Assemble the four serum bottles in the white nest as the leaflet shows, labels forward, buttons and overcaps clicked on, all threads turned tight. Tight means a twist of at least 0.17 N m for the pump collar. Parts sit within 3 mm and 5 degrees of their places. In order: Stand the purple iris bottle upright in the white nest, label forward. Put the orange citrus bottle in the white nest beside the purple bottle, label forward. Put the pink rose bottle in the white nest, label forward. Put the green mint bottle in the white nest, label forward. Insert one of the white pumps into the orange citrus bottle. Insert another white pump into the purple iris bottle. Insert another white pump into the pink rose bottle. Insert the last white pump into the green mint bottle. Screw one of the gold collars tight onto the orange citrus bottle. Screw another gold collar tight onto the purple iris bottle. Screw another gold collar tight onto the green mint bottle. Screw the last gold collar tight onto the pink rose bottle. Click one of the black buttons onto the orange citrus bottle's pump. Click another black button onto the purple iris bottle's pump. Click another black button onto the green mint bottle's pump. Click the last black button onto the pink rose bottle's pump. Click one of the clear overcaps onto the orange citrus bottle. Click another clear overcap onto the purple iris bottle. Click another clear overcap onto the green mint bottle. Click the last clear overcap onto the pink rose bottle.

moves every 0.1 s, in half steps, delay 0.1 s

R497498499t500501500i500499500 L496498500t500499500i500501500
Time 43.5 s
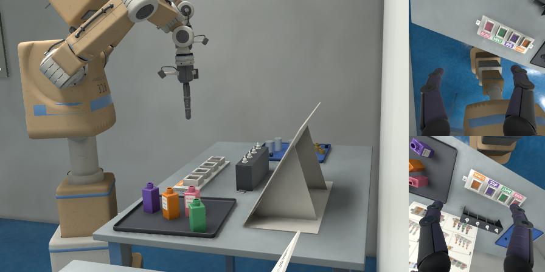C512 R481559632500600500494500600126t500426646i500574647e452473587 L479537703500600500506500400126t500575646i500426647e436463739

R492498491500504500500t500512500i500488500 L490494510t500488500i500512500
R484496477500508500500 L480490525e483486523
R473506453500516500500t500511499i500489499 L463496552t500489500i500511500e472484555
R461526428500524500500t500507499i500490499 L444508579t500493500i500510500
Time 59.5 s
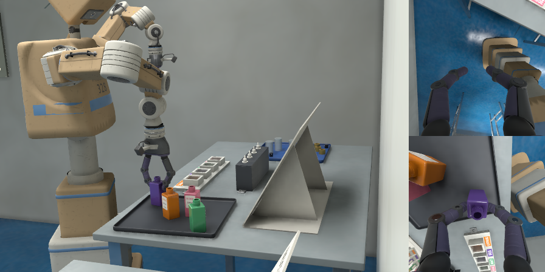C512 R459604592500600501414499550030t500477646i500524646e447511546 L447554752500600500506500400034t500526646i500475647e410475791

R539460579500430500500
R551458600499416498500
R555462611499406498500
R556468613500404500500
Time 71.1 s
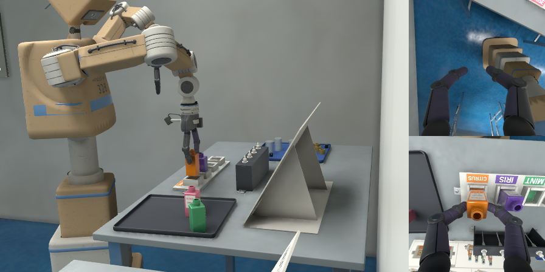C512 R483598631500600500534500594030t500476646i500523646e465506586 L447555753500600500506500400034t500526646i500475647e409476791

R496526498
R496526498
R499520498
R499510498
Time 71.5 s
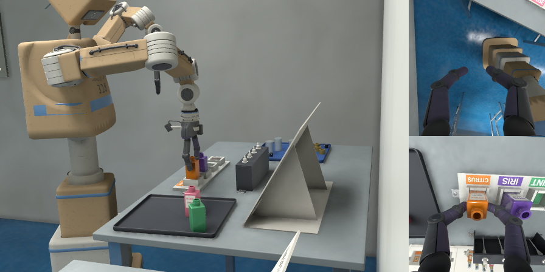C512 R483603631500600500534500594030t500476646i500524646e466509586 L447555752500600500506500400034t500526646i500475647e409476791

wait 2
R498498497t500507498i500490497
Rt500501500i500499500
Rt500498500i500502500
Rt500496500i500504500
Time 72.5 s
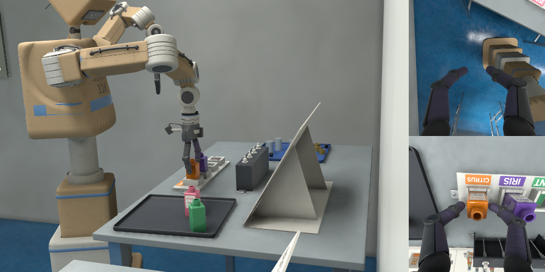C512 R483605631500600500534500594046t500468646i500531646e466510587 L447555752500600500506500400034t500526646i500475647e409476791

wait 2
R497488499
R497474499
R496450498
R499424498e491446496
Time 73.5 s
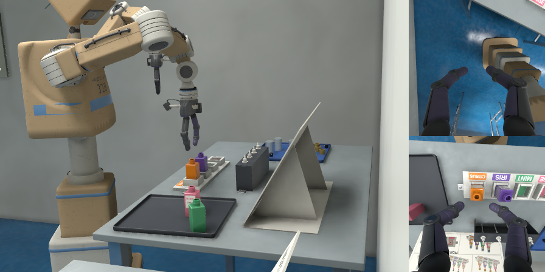C512 R483581631500600500534500594048t500467646i500532646e462492585 L447555753500600500506500400034t500526646i500475647e410475791

R498464497e487466505
hold
hold
hold
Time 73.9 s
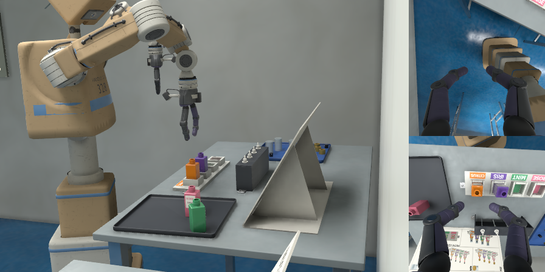C512 R483577631500600500534500594048t500467646i500532646e460488585 L447555752500600500506500400034t500526646i500475647e410475791

hold
B500501500
B503508501
B507522502
B512537503
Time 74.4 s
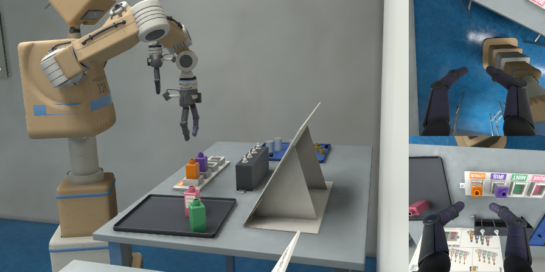C512 R483577631500600500533500594048t500467646i500532646e460488587 L447554753500600500506500400034t500526646i500475647e410475792

R500496512 B515547504
B517551505
B516550505
B513540504
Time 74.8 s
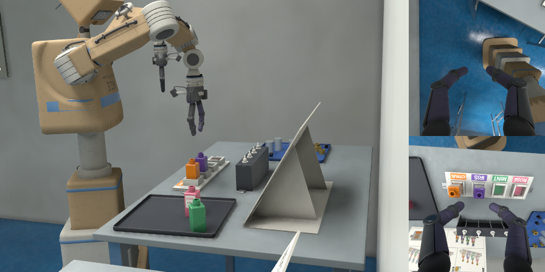C512 R489577656500600500532501595048t500467646i500532646e468488612 L452555776500600500507500400034t500526646i500475647e414475816

B509527503
B504514501
hold
hold
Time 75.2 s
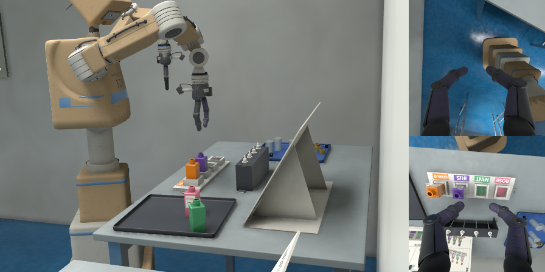C512 R492577666500600500532501595048t500467646i500532646e470488618 L453555787500600500508500400034t500526646i500475647e415475823

hold
hold
hold
hold
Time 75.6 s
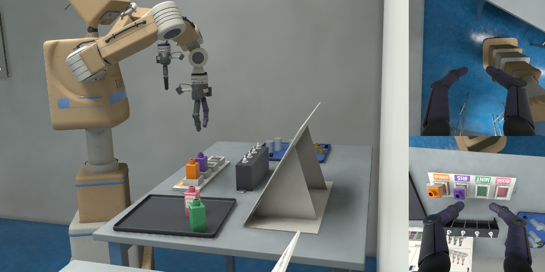C512 R492577665500600500532500595048t500467646i500532646e470488619 L453554786500600500508500400034t500526646i500475647e415475824

hold
hold
hold
hold
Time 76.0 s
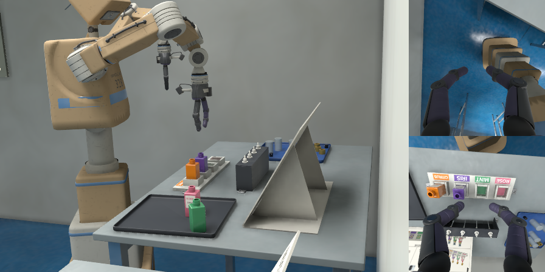C512 R492577665500600500532500595048t500467646i500532646e470488619 L453554786500600500508500400034t500526646i500475647e415475824

R496492481500492500500
R494486457500480500500
R493490423500466500500
R491498397500454500500
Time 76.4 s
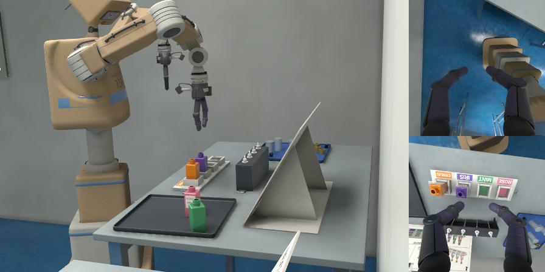C512 R491576661500600500525500597048t500467646i500532646e469487616 L453555786500600500508500400034t500526646i500475647e415475824

R488508380500446500500
R487512374500444500500e459504406
R487516374500442500500e453508411
R488516375500440500500e450514418
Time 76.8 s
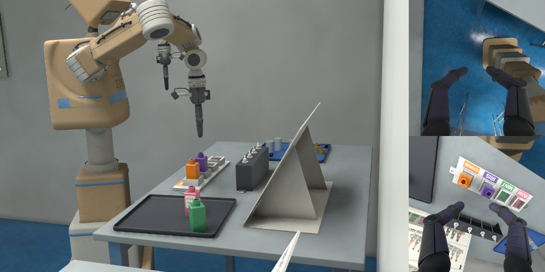C512 R490577638500600500489500599048t500467646i500532646e462487596 L453554786500600500508500400034t500526646i500475647e415475824

R488520371500440500500e448522422
R490520374498442501500e447524429
R489522373497440499500e447538432
R488522375497440499500
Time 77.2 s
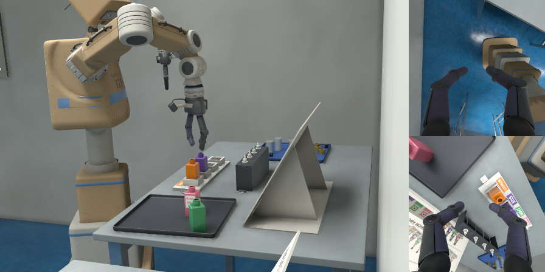C512 R487583608500600501444499583048t500467646i500532646e447494574 L453554786500600500508500400034t500526646i500475647e415476824

R488524375497442499500
R489526377497442499500e455540459
R490528383497444499500e466540469
R492528394497450499500e476536479
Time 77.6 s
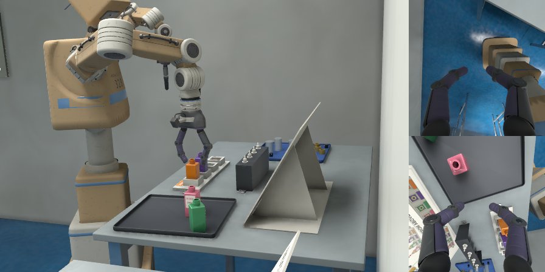C512 R485589581500600501415499552048t500467646i500532646e436502565 L453554786500600500508500400034t500526646i500475647e415475824

R493524421497462499500e486528487
R494518450497474499500
R499508478
hold
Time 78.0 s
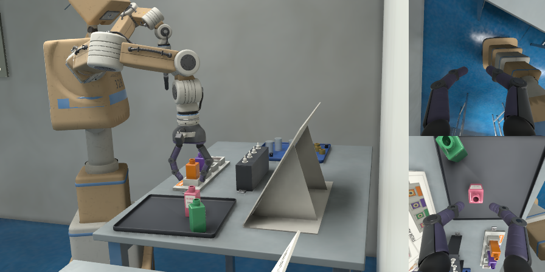C512 R484594567499600501405499530048t500467646i500532646e434506563 L453554785500600500508500400034t500526646i500475647e415476824

hold
hold
hold
hold
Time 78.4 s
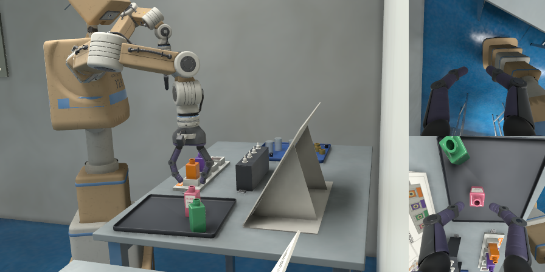C512 R484594566499600500404499529048t500467646i500532646e434507563 L453554785500600500508500400034t500526646i500475647e415475824

R498496504
R499496505
R499494505
hold
hold
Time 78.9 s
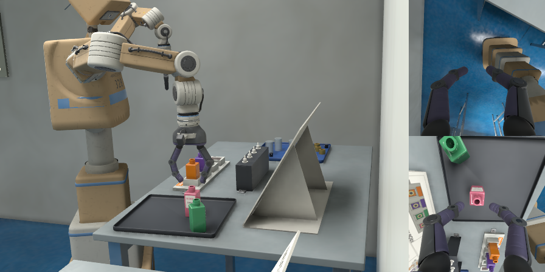C512 R484594567499600500404500529048t500467646i500532646e434506563 L453554785500600500508500400034t500526646i500475647e415475824

hold
R497510502
R497524502
R496538500e506526499
R497546499e506528499
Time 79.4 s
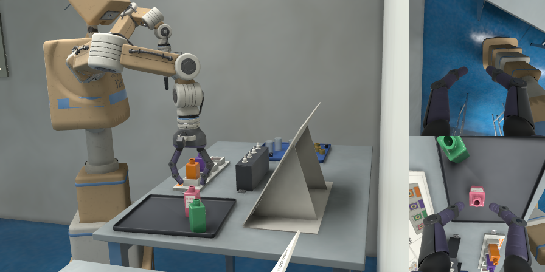C512 R484597567499600500404499529048t500467646i500532646e435507563 L453554786500600500508500400034t500526646i500475647e415475824

R496544500e506528499
R498532501e508518502
R497518502
R499504503501500497500
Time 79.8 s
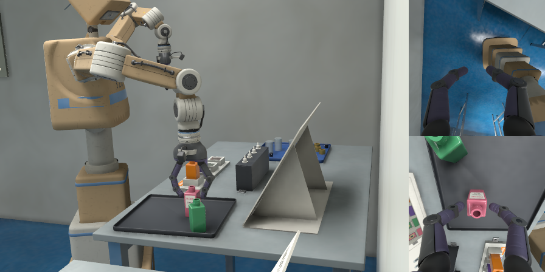C512 R484607566499600500404499529048t500467646i500532646e436513563 L453554785500600500508500400034t500526646i500475647e415475824

hold
hold
Rt500505500i500495500
hold
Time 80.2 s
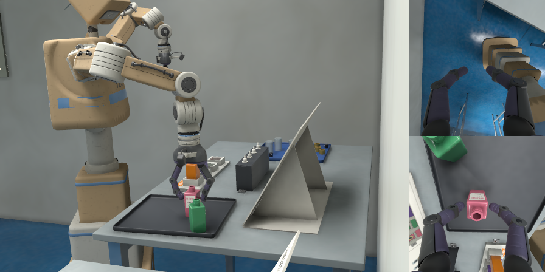C512 R484607567500600500404500529048t500467646i500532646e436513563 L453554785500600500508500400034t500526646i500475647e415475824

Rt500505500
Rt500505500i500496500
Rt500505500i500496500
Rt500505500i500496500
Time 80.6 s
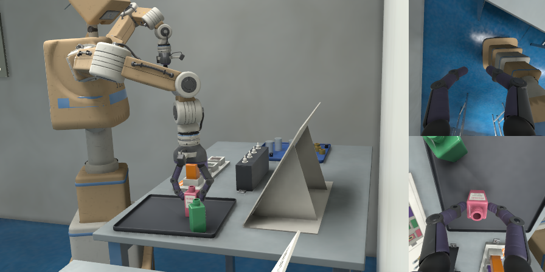C512 R484607567500600500404500529037t500473646i500527646e436513563 L453554785500600500508500400034t500526646i500475647e415475824

Rt500499500i500499500
Rt500505498i500493498
Rt500510497i500486496
Rt500514495i500480493
Rt500513496i500481494
Rt500513496i500481494
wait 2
R501486518500508500500
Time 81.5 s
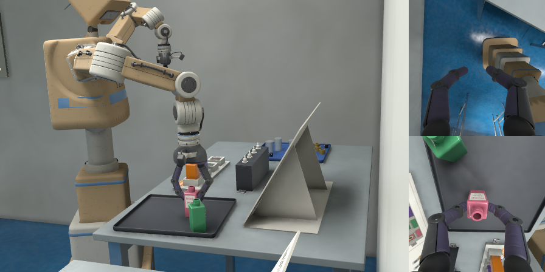C512 R484607567500600500404500529031t500477646i500524646e436513563 L453554785500600500508500400034t500526646i500475647e415475824

R506476538500516500500
R518472571500526500500
R530472596500536500500
R541476610498542501500
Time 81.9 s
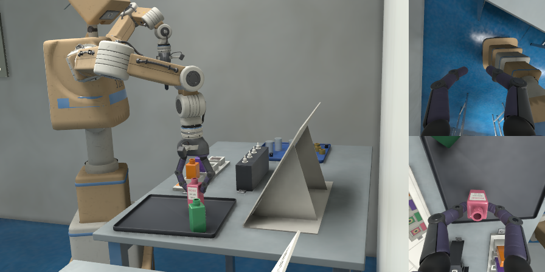C512 R487603577500600500410500543031t500477646i500524646e438512564 L453554785500600500508500400034t500526646i500475647e415475824

R550478614500544500500
R553482615500544500500e577484566
R555482616502546499500
R553484615500546500500
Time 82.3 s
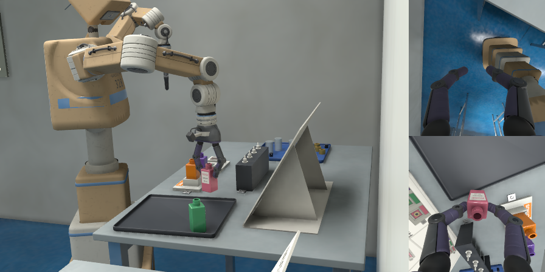C512 R499599603500600499430501572031t500477646i500524646e457509579 L453554786500600500508500400034t500526646i500475647e415476824

R547486618502546499500e568488594
R538486621502546499500e560490595
R528484625502548499500e551496595
R513488626500548500500e542494596
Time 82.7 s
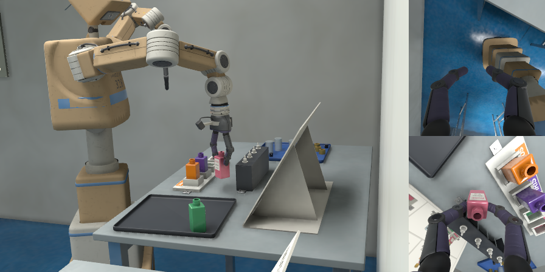C512 R508597629500600500458500591030t500477646i500524646e469507598 L453554786500600500508500400034t500526646i500475647e415475824

R498490624500548500500e532496592
R486488624502548499500e524488593
R475492625502548499500e518494591
R473492624500548500500e513502599
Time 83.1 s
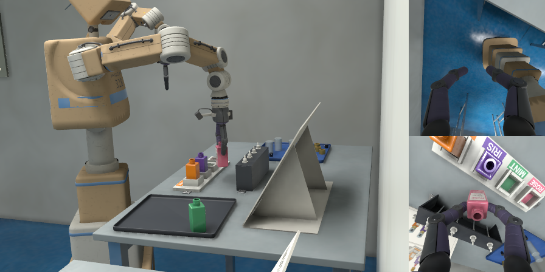C512 R507596655500600499491501600030t500477646i500524646e475505617 L453554786500600500508500400034t500526646i500475647e415475824

R473494624500550500500e506502603
R480496618502546499500e499504602
R490498610502542499500
R495504579502532499500
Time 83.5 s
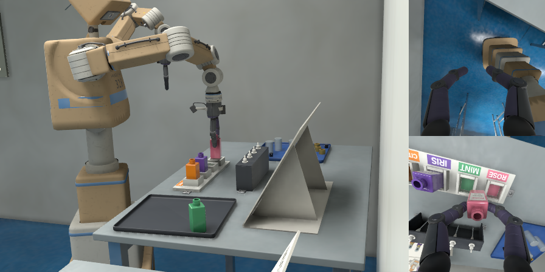C512 R503595678500600499520501598030t500477646i500524646e475505634 L453554786500600500508500400034t500526646i500475647e415475824

R500508551502522499500
R500504521502510499500
hold
hold
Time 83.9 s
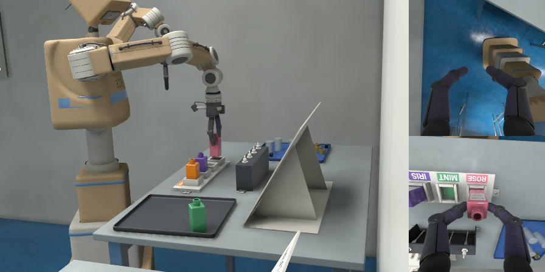C512 R503597688500600500534500594030t500477646i500524646e474509647 L453555786500600500508500400034t500526646i500475647e415475823

hold
hold
hold
R497498495
R498498492
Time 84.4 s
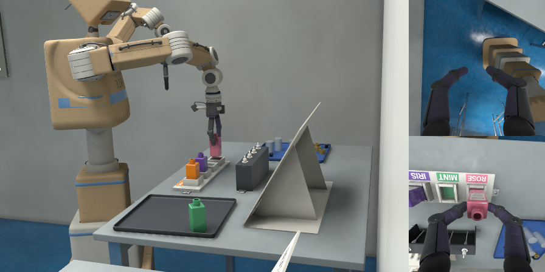C512 R503597688500600500533500594030t500477646i500524646e474509646 L453555786500600500508500400034t500526646i500475647e415475824

R498498492
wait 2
R496496498
R496498498
R496504498500502500500
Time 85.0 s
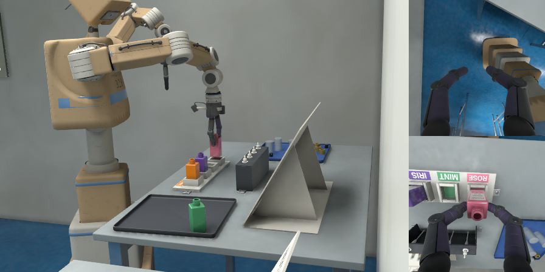C512 R503597687500600500533500594030t500477646i500524646e474509646 L453555786500600500508500400034t500526646i500475647e415475824

R496514498
R497522499
R497526499
R496526498
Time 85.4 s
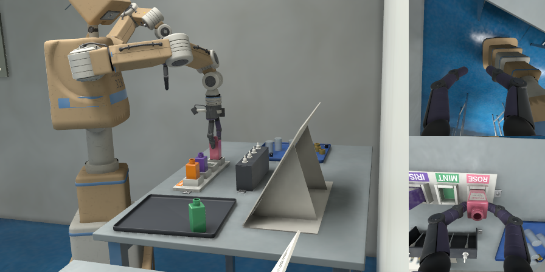C512 R503600687500600500534500594030t500477646i500524646e474511646 L453555786500600500508500400034t500526646i500475647e415475824

R496520498
R498508497
hold
hold
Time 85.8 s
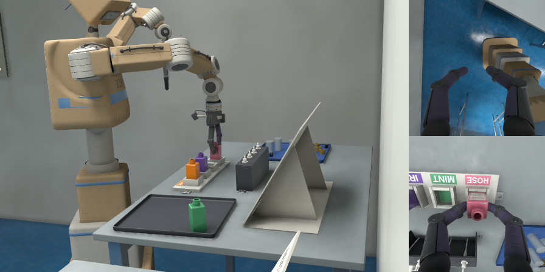C512 R503605688500600500534500594030t500477646i500524646e474514647 L453555786500600500508500400034t500526646i500475647e415475824

hold
R496498498t500506498i500490497
Rt500499500i500499500
Rt500498500i500502500
Rt500496500i500504500
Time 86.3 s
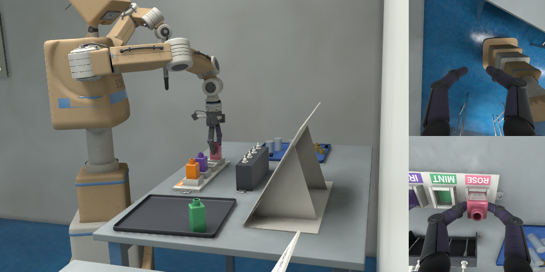C512 R503605688500600500534500594033t500475646i500525646e474514647 L453555786500600500508500400034t500526646i500475647e415475824

Rt500493500i500508500
Rt500493500
Ri500504500
hold
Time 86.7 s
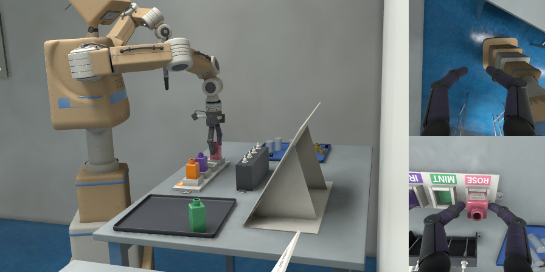C512 R503605688500600500534500594047t500468646i500531646e474514647 L453555786500600500508500400034t500526646i500475647e415475824

hold
hold
R498486497
R498464497
R498444497
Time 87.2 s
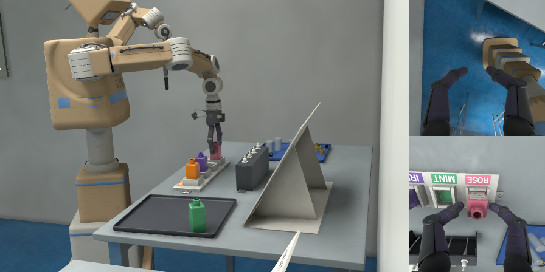C512 R503602687500600500534500594048t500467646i500532646e474512646 L453555786500600500508500400034t500526646i500475647e415475824

R498432497e494448501
R494440478500504500500e496446481
R491458445500510500500e504462447
R487476410500516500500e506468418
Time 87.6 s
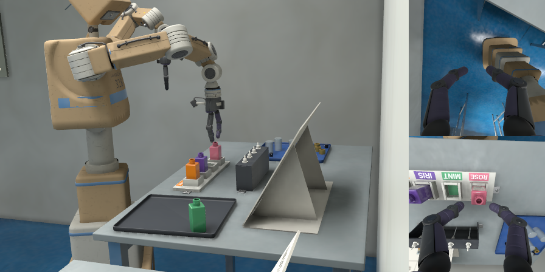C512 R503591685500600500536500593048t500467646i500532646e474504644 L453555786500600500508500400034t500526646i500475647e415475824

R486486383500520500500e502472395
R484490373499522503500
R483492371499524503500
R484494373500524500500
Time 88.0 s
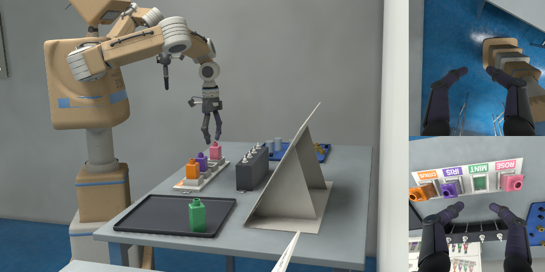C512 R500589658500600500551500586048t500467646i500532646e473498616 L453554786500600500508500400034t500526646i500475647e415475824

R482496369500524500500
R482496369498522501500e461500400
R485498370498522501500e455498410
R485498370498524501500e450504413
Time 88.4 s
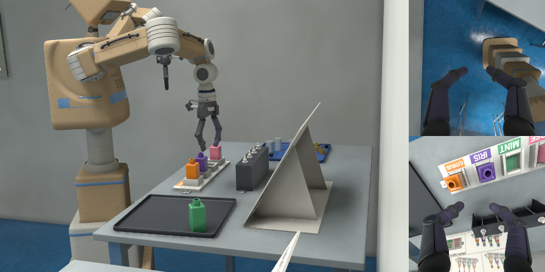C512 R497588634500600500564500577048t500467646i500532646e467499597 L453555786500600500508500400034t500526646i500475647e415475824

R485498375498524501500e449508423
R484500373498524501500e446510430
R485500370500524500500e441512435
R485502370500522500500e445514444
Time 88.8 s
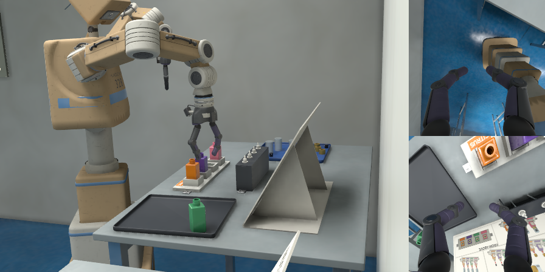C512 R494589603500600500578500563048t500467646i500532646e452501576 L453554786500600500508500400034t500526646i500475647e415475824

R484502373498522501500
R485502375497522499500
R485504375497524499500
R486504372497524499500
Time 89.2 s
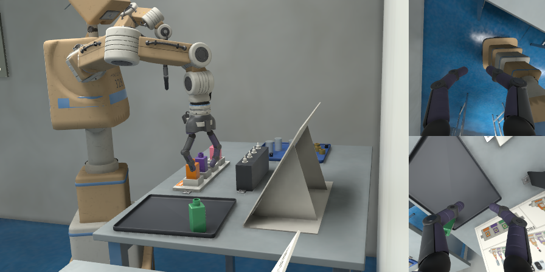C512 R491590576500600501587500549048t500467646i500532646e441505567 L453554786500600500508500400034t500526646i500475647e415475824

R485504375497522499500
R484506377497522499500
R485508379497522499500
R489508398497520499500
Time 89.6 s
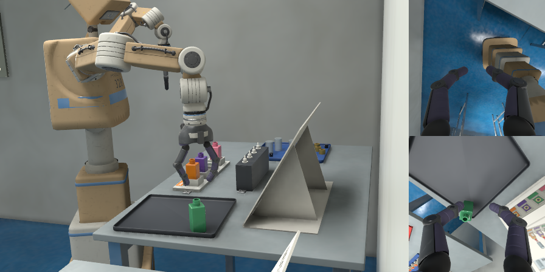C512 R488592553500600501593500536048t500467646i500532646e439507565 L453554785500600500508500400034t500526646i500475647e415475824

R496508429497514499500
R499506462
R498502485496502500500
hold
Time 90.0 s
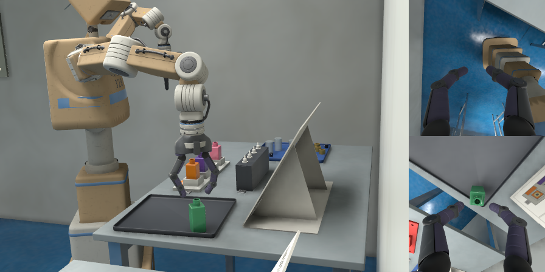C512 R487594539500600501596500528048t500467646i500532646e444510568 L453554785500600500508500400034t500526646i500475647e415475824

hold
hold
hold
hold
R498494508
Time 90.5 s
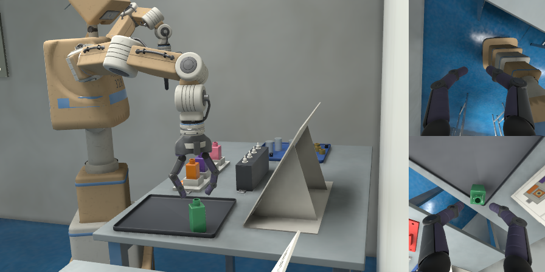C512 R488594539500600499596501528048t500467646i500532646e444510568 L453554785500600500508500400034t500526646i500475647e415475824

R499494510
hold
hold
hold
R497508502502502499500
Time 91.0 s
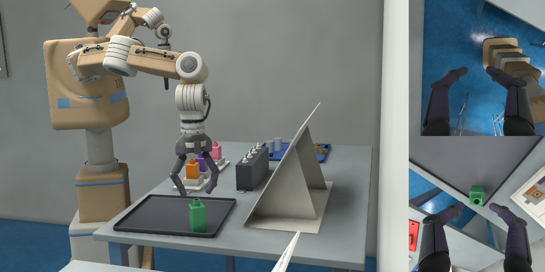C512 R488594540500600499596501528048t500467646i500532646e444510568 L453554785500600500508500400034t500526646i500475647e415475824

R495522503502506499500
R495538503
R497546502
R498542501
